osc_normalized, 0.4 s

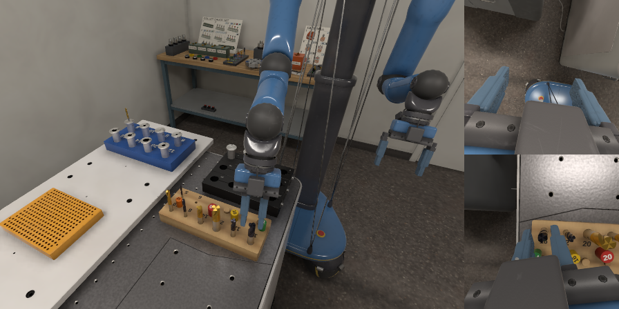R 722 -65 998, 38 9 -92, 23 -97 0, 28. L 377 240 1013, 37 0 -93, 1 -100 0, 94. Base. Camera 1068 40 1449, -73 -33 -60, -42 91 1

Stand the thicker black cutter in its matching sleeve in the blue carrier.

[-0.004, 0.001, -0.149, 0.000, 0.000, 0.000, 0.41, 0.000, 0.000, 0.000, 0.000, 0.000, 0.000, -1.00, 0.000, 0.000, 0.000]
